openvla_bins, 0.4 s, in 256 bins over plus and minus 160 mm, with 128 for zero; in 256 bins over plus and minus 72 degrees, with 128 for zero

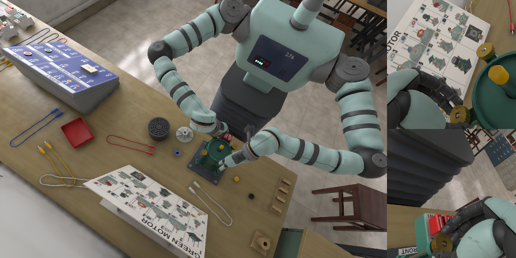R 93 21 776, -16 43 89, 96 -14 24, 20, tips 14 23 104, 20 55 105, 5 54 104. L 125 140 723, -14 44 89, 87 -37 32, 19, tips 12 -23 104, 21 -55 105, 5 -55 105. Base. Camera 1659, 15 -43 -89

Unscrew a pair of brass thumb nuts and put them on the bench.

127 127 128 116 163 199 69 129 127 128 127 129 128 128 129 128 128 129 128 117 163 198 78 128 130 128 129 126 128 128 125 128 128 128 128
